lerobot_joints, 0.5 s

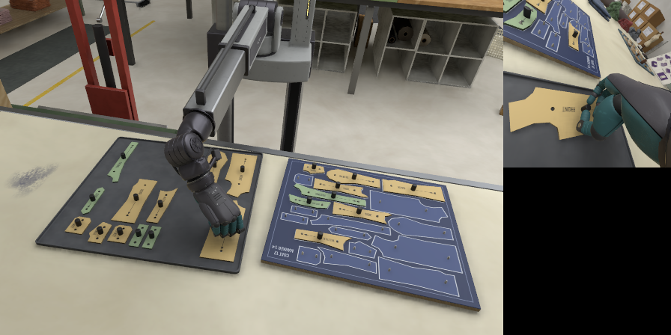R joints 5 84 304 35 -69 -72, 872 35 13, 0 0 -100, 53 85 0, 1, tips 17 33 104, 18 62 104, 7 36 87, -8 31 78, -18 32 70. Torso joints 599. Base. Camera 1451 154 685, -78 -8 -62, -14 99 4
{"j1.pos": 5.0, "j2.pos": 83.7, "j3.pos": 303.8, "j4.pos": 35.0, "j5.pos": -68.9, "j6.pos": -71.5, "grip.pos": 1, "thumb_x.pos": 17.1, "thumb_y.pos": 33.0, "thumb_z.pos": 104.3, "index_x.pos": 18.4, "index_y.pos": 62.1, "index_z.pos": 104.4, "middle_x.pos": 6.6, "middle_y.pos": 35.9, "middle_z.pos": 86.8, "ring_x.pos": -8.5, "ring_y.pos": 31.1, "ring_z.pos": 77.8, "little_x.pos": -18.4, "little_y.pos": 32.3, "little_z.pos": 69.8, "t1.pos": 598.8, "forward.pos": 0.0, "left.pos": 0.0, "turn_left.pos": 0.0}

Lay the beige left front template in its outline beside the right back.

{"j1.pos": 5.0, "j2.pos": 83.6, "j3.pos": 303.9, "j4.pos": 35.0, "j5.pos": -68.7, "j6.pos": -71.7, "grip.pos": 0, "thumb_x.pos": 18.2, "thumb_y.pos": 35.8, "thumb_z.pos": 102.6, "index_x.pos": 19.7, "index_y.pos": 55.9, "index_z.pos": 102.2, "middle_x.pos": 6.6, "middle_y.pos": 34.0, "middle_z.pos": 82.8, "ring_x.pos": -8.5, "ring_y.pos": 30.1, "ring_z.pos": 73.8, "little_x.pos": -17.4, "little_y.pos": 31.3, "little_z.pos": 65.8, "t1.pos": 598.8, "forward.pos": 0.0, "left.pos": 0.0, "turn_left.pos": 0.0}
